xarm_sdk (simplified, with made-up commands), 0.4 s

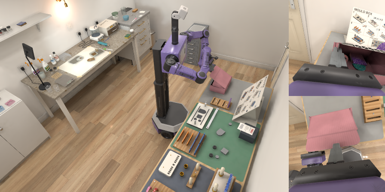R 413 72 194, 38 -8 -92, -19 -98 0, 0. L 495 180 103, 97 -18 -17, -17 -98 3, 2. Base. Camera 520 -1615 1461, -35 63 -70, 92 38 -11
right.set_servo_cartesian([413.0, 72.1, 194.0, 179.7, -22.8, -10.7])
right.set_gripper_position(0)
left.set_servo_cartesian([495.5, 179.8, 102.9, 169.8, -80.3, 0.0])
left.set_gripper_position(17)
base.move(0.0, 0.0, 0.0)

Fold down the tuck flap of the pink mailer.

right.set_servo_cartesian([411.9, 74.0, 170.4, 180.2, -22.0, -10.7])
right.set_gripper_position(3)
left.set_servo_cartesian([495.4, 179.9, 102.0, 169.6, -79.8, 0.2])
left.set_gripper_position(0)
